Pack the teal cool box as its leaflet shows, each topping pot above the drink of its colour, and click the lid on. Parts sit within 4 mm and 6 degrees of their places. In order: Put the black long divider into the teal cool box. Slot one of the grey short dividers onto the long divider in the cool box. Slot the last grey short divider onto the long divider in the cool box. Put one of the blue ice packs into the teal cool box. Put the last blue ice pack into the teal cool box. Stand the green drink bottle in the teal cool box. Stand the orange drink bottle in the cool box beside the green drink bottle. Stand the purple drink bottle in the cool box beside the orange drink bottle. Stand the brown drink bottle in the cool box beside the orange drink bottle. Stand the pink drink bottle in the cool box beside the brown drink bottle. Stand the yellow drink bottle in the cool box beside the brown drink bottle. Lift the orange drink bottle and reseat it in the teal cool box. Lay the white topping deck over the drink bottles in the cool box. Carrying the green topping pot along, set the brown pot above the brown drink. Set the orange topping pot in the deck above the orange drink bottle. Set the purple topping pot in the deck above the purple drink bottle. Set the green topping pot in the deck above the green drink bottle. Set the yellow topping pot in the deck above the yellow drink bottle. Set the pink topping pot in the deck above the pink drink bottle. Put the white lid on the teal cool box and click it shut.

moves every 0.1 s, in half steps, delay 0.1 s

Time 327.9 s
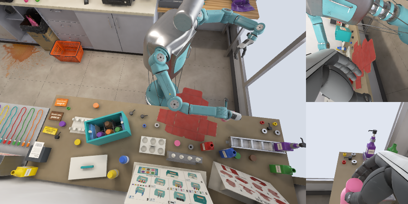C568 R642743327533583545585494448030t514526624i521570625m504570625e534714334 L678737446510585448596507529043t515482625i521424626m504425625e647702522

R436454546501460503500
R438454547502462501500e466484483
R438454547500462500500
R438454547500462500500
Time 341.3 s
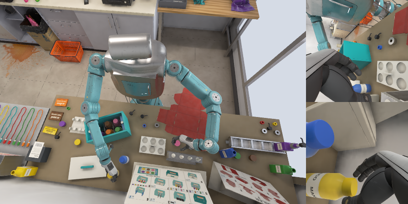C568 R427765227466584458573495431048t515515624i521578625m504578625e397717328 L539737270460585466572506431043t515482625i521424626m504425625e589702335

R499500502
hold
hold
Rt500506500i500495500m500495500
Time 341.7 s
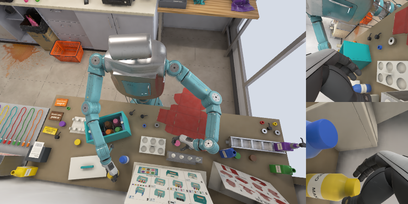C568 R427766227466584457573495431048t515515624i521578625m504578625e398717328 L539737270460585466572506431043t515482625i521424626m504425625e589702335

hold
Rt500506500i500495500m500495500
Rt500504500i500495500m500495500
Rt500504500i500495500m500495500
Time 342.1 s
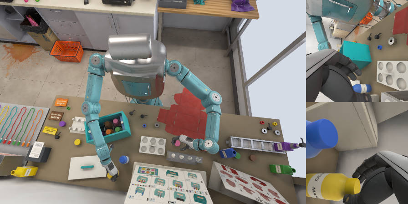C568 R427766227466584457573495431038t515521624i521573625m504573625e398717328 L539737270460585466572506431043t515482625i521424626m504425625e589702335

Rt500501500i500495500m500495500
Ri501500500m500499500
Rt500511498i500494499m501497499
Rt501521495i500489497m501495498
Rt502527492i499484495m500491497
